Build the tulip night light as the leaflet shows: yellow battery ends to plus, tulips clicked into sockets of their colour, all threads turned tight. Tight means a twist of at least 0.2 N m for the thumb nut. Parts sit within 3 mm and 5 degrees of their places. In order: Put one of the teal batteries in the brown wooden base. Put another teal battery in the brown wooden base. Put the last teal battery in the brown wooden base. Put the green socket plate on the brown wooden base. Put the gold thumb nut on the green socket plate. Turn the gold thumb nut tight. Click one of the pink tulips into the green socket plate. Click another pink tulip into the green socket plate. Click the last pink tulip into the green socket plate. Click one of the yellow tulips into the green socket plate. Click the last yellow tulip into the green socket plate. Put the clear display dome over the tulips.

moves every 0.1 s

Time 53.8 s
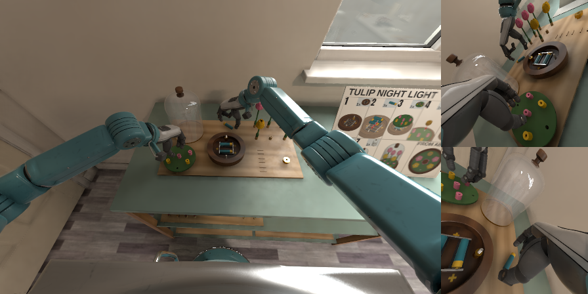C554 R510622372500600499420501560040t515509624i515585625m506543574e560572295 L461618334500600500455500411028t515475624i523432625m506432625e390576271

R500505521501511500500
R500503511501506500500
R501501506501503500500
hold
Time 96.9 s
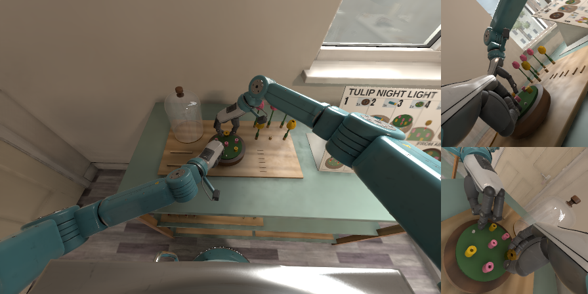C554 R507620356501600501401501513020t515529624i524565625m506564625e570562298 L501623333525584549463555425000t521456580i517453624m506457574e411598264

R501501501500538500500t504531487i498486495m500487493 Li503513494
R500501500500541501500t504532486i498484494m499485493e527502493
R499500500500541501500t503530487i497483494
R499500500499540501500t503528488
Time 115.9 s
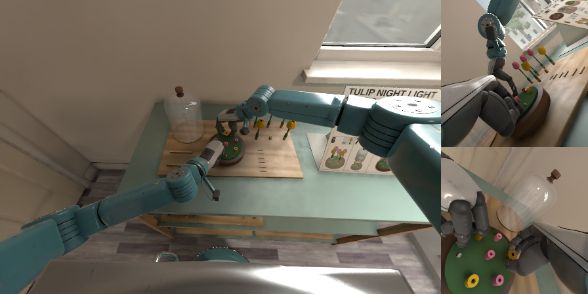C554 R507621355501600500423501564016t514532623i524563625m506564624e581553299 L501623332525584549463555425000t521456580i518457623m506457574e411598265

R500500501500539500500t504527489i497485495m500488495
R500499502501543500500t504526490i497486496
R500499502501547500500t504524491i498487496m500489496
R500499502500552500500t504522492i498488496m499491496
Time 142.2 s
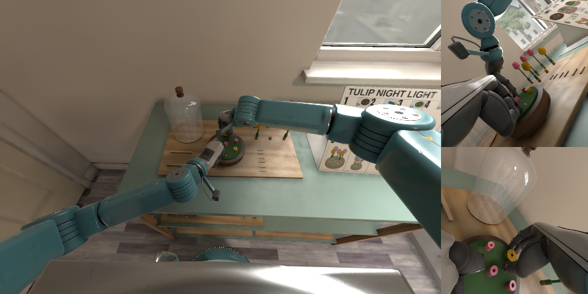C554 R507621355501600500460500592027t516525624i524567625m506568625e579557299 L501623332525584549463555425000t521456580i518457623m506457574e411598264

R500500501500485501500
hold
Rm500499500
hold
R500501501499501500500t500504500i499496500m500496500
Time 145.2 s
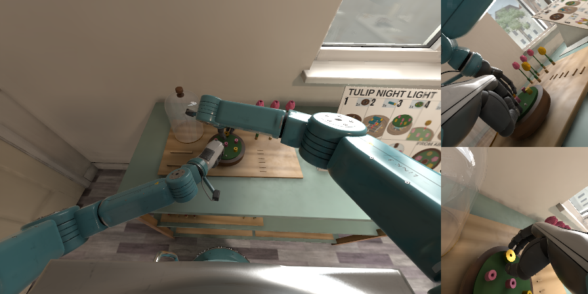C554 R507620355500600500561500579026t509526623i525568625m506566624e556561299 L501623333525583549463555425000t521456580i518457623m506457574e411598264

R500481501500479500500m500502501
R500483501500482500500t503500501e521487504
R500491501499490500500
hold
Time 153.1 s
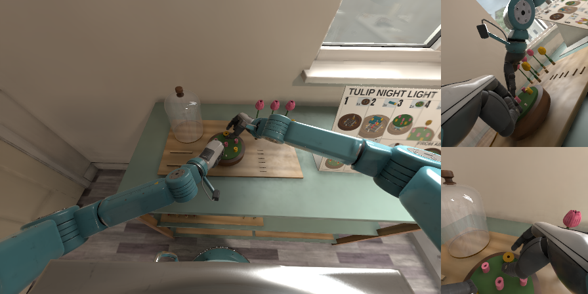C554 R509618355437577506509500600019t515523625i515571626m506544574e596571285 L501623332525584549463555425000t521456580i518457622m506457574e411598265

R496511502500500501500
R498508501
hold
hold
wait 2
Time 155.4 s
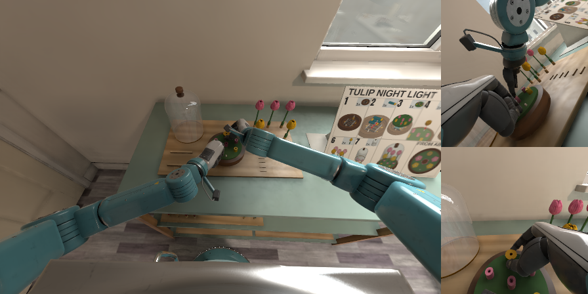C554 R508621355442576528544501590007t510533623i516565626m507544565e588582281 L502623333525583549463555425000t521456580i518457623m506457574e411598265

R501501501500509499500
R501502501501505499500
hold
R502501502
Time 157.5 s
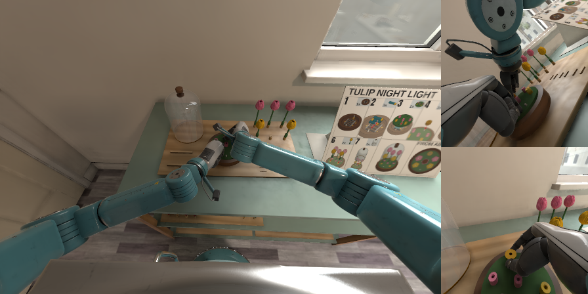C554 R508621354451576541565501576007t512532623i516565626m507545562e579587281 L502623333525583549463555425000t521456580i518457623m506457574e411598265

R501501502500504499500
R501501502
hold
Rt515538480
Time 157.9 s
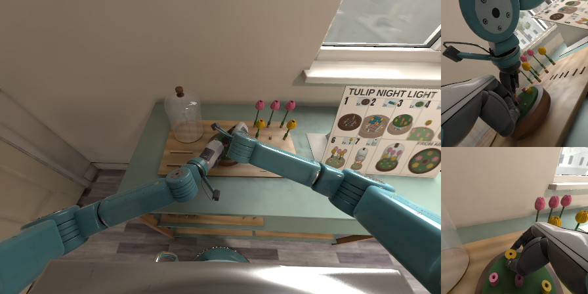C554 R507621355452577543567500574007t512532623i516565626m507545562e578587281 L502623333525583549463555425000t521456580i518457623m506457574e411598265

hold
hold
Rt508521493i503478492
Rt499500500i500499500
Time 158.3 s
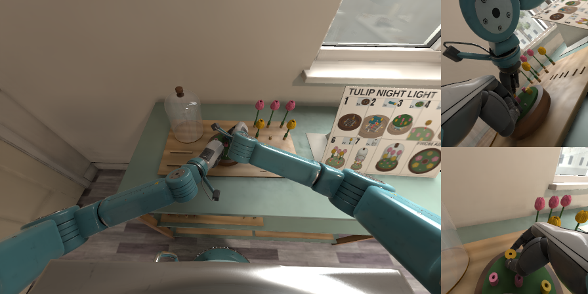C554 R508621354452577543567500574008t513532623i516565626m507545562e578587281 L501623333525583549463555425000t521456580i518457623m506457574e411598265

Rt500499500i500501500
Rt500499500i499502500
Rt501500499i500502499
Rt501499500i500503500
Rt502493500i500506500m500499504
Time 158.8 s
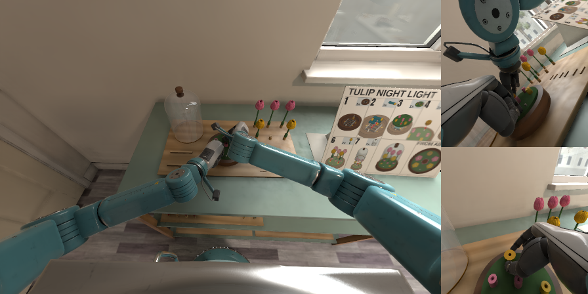C554 R508621355453577543568500574013t512528624i516567626m507545562e578587281 L501623333525583549463555425000t521456580i518457622m506457574e411598265

Rt503492500i499504500m500498507
Rm500498508
Rt501498501m500499507
Rt501501501m500501505
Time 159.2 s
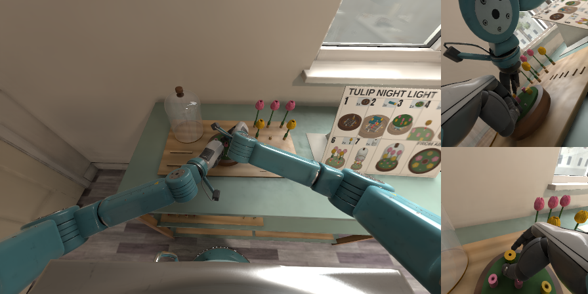C554 R508621355453577543568500574021t515520624i515571626m507543571e578587281 L501623332525584549463555425000t521456580i518457622m506457574e411598265

hold
hold
Rm500500501
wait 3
R500500501
R502493499
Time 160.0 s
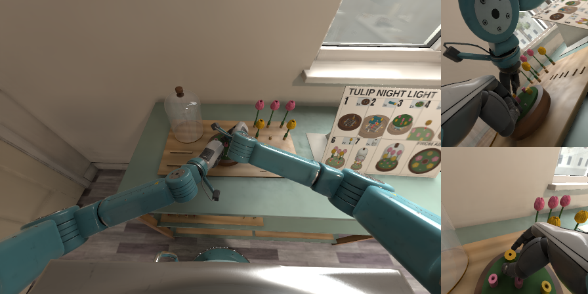C554 R508621355453577543568500574020t515522625i515571626m507543574e578587281 L501623333525584549463555425000t521456580i518457622m506457574e411598265

R504485498
R503481499497498496500
R500480501492495491500e497482517 L498513499
R497475504486492483500e488470527 L497502499
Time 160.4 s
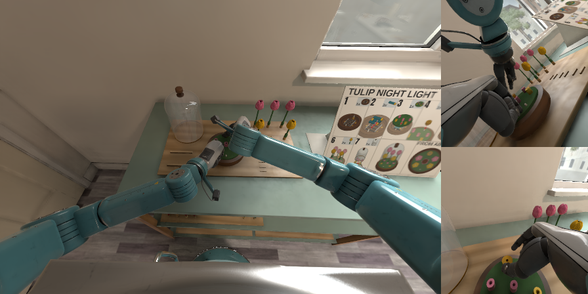C554 R509615354455580540566500575020t515522625i515571626m507543574e579584284 L501623333525584549463555425000t521456580i518457623m506457574e411598265

R495470506482489477500e478462532 L493489499496500503500
R493466506481487473500e470457531 L478480497489501506500
R493467504483487473500e466457527 L463477495482502509500i499497502
R495473503486490478500 L451482496476503513500i498492504
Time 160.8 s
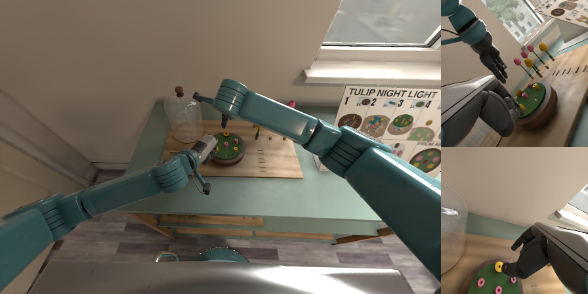C554 R508601355485598510551499586020t515522625i515571626m507543574e567567297 L492617330519592536458540419000t521456580i519463620m506457574e404590270

R497482502490493484500 L447486500473503515500i498492504
R498491502495496492500 L454489503476503513500
R499497501499498497500 L466493505482502509500
L481497504489501505500i500498501
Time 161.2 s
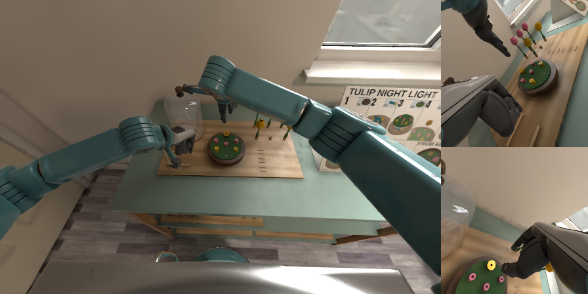C554 R507596355500600500545500589020t515522625i515571626m507543574e561560300 L473613330502600504451505413000t521456580i518455624m506457574e394574277

hold
Li500498501
L500500500
hold
Rt500497501i500505501m499500505
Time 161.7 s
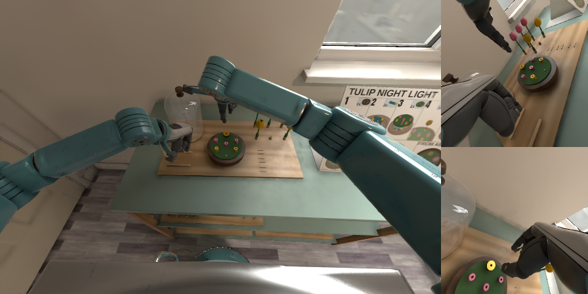C554 R507596355500600500545500589020t515522625i515572626m507543574e561560300 L471612330500600500450500413000t521456580i518453624m506457574e393573278

Rt500486502i502516502m499502521
Rt500475500i505526500m498522542
Rt500471498i507524499m497555545
Rt500478497i506519497m500555529
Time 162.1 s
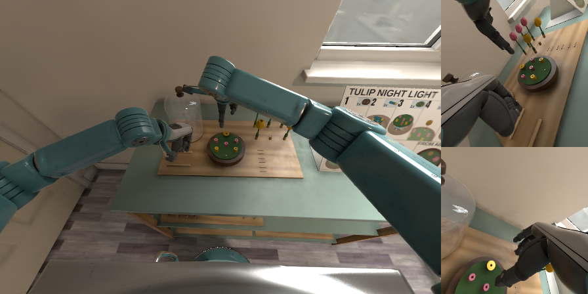C554 R507596355500600500545500589077t515496625i521599626m504577623e561560300 L471612330500600500450500413000t521456580i518453624m506457574e393573278

Rm502542509
Ri502504499m503519500
hold
R502500501t500502501i501497501m501497500
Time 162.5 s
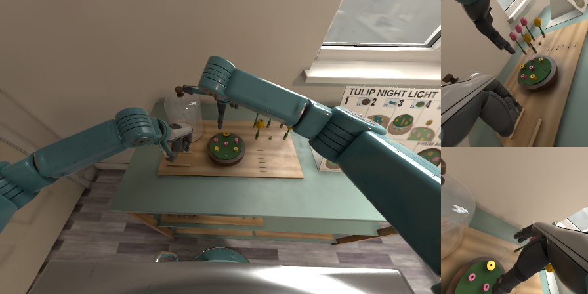C554 R507596355500600500545500589096t515488623i524605624m506606626e561560300 L471612330500600500450500413000t521456580i518453624m506457574e393573278

R513495510500495500500t500508501i500492501m500489500
R526488521500490500500t500513501i500488501m500489500
R539483530500485500500t500513501i500489500m500489500
R546483533500483500500i500490500m500488500
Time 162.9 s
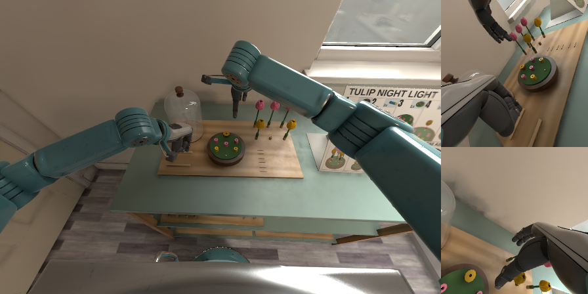C554 R520591364500600500529500596075t515502627i524592626m507592626e570557300 L471612330500600500450500413000t521456580i518453624m506457574e393573278

R549491533500482500500i500490500m500488500
R547500530500482501500t500502498i500489500m500488500e534493493
R537507523500486501500t500507499i500490500m500488500
R526509515501490500500t500510500i500489500m500488500
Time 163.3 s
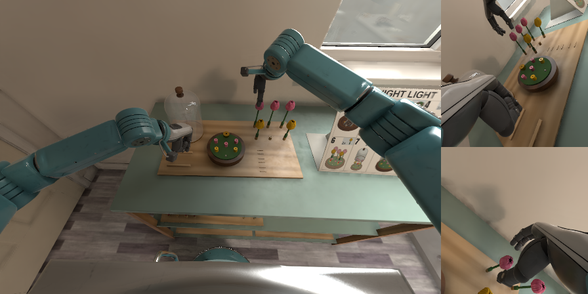C554 R536591375500600500509501600059t515506625i524580626m507579626e583554297 L471612331500600500450500413000t521456580i518453624m506457574e393573278

R514509507501494500500t500511500i500490500m500494500
R507505504500497500500t500511500i500494500m500496500
Rt500510500i500496500
R500500500t500504499i500496499m500496499
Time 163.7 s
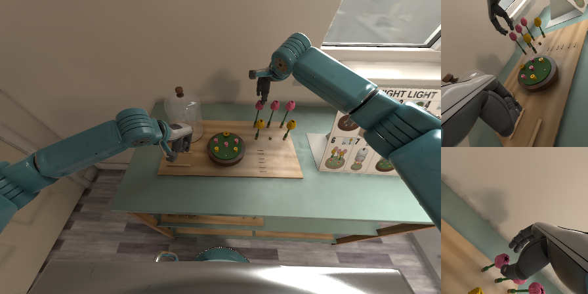C554 R540593377500600500503500600036t515520625i524571626m506571626e586555296 L471613330500600500450500413000t521456580i518453624m506457574e393573278

Rt501518496i499489497m499489496
Rt500503500i500501500m500500499
Rt501509498i500497499m500497499
Rt500494502i501506501m500506502
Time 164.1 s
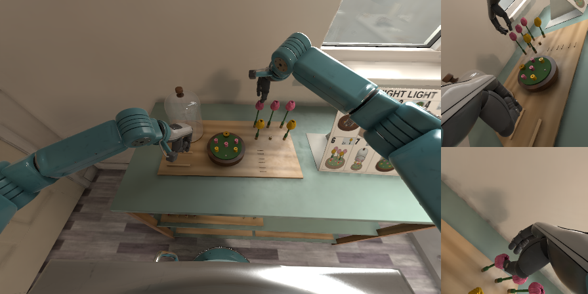C554 R540593377500600500503500600023t516529623i523566624m506567624e586555296 L471613330500600500450500413000t521456580i518453624m506457574e393573278

hold
Rm500504501
hold
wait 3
R499500499
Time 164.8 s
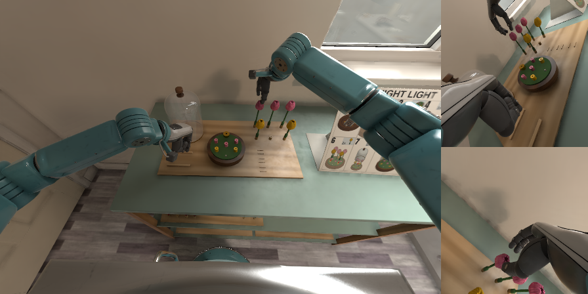C554 R540593377500600500503500600032t515523625i524570625m506571625e586555296 L471613330500600500450500413000t521456580i518453624m506457574e393573278

hold
R500500500
hold
R500504500
R500511500
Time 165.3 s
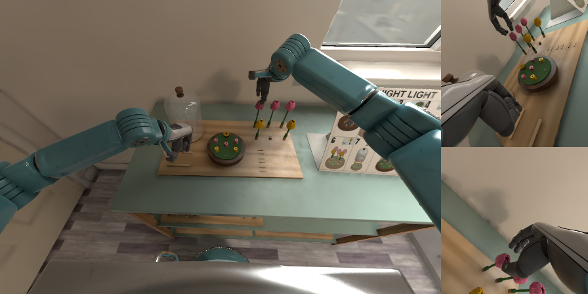C554 R540594377500600500503500600032t515523625i524570625m506571625e586556296 L471613331500600500450500413000t521456580i518453624m506457574e393573278

R500517500
R500517500
R500513500
hold
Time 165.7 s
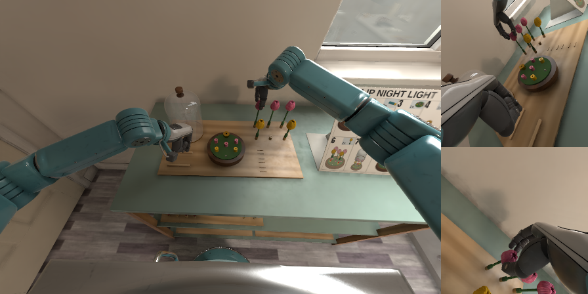C554 R540601377500600499503501600032t515523625i524570625m506571625e585559295 L471613330500600500450500413000t521456580i518453624m506457574e393573278

hold
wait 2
Rt500505499i500498500m500498500
Rt500507499i500496500m500496500
Rt500506500m500496500
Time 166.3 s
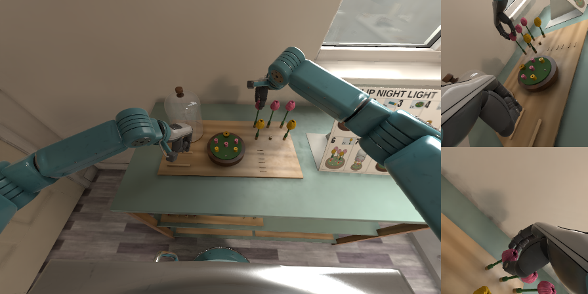C554 R540601377500600500503500600025t516528624i524568625m506568625e585559295 L471613330500600500450500413000t521456580i518453624m506457574e393573278

Ri500496500m500496500
Rt500499500i499500500m501500500
Rt501513496i499494499m500494498
Rt503528489i498488496m499488495
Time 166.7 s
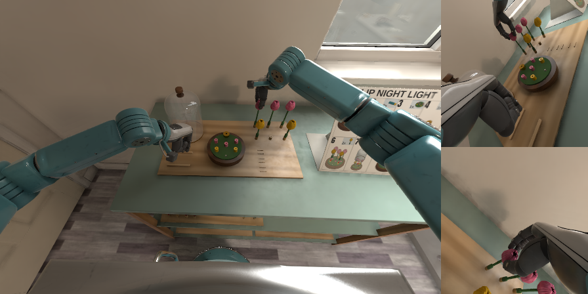C554 R540600377500600500503500600023t516529624i524566625m507567625e585559295 L471613330500600500450500413000t521456580i518453624m506457574e393573278

Rt504537483i498482494m499482492
R500499500t504534485
R499489499t503534485i497482494m500482492
R496478497m499482492
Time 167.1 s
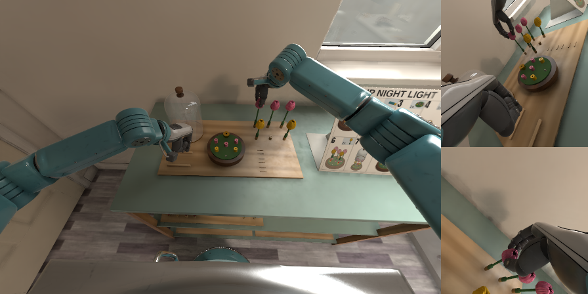C554 R540599377500600500503500600020t516531623i524566625m507566625e586558296 L471613330500600500450500413000t521456580i518453624m506457574e393573278

R483476488500498500500
R469481478500496500500
R459484471500495500500e492495505
R455485469500494500500
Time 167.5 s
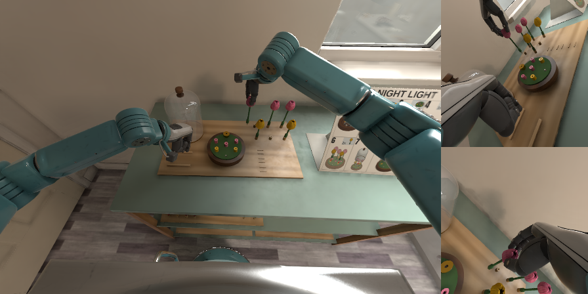C554 R526589367500600500497500600019t515532624i523566625m506566625e584556297 L471612330500600500450500413000t521456580i518453624m506457574e393573278

R453485468500494500500
R452486468499495500500
R452493469499495500500
R455500472500494500500
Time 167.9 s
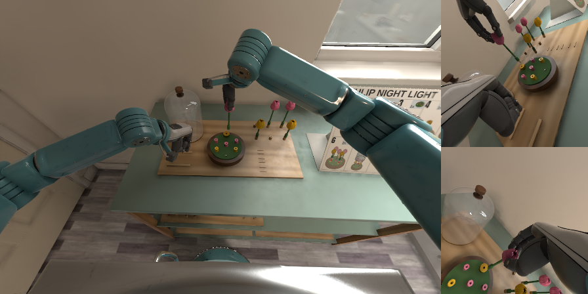C554 R506585354500600500489500599019t515532624i523566625m506566625e575555300 L471612330500600500451500413000t521456580i518453624m506457574e393573278

R465504479500495500500 L500500500
R476505486499496500500e487500502
R487504492
R494502496500499500500
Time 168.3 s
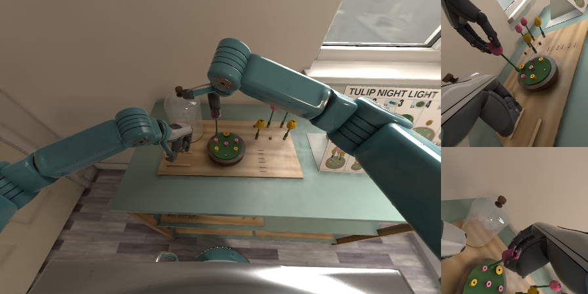C554 R497586348500600500484500599019t515532624i523566625m506566625e569555301 L471612330500600500450500413000t521456580i518453624m506457574e393573278

hold
R499500500
hold
hold
hold
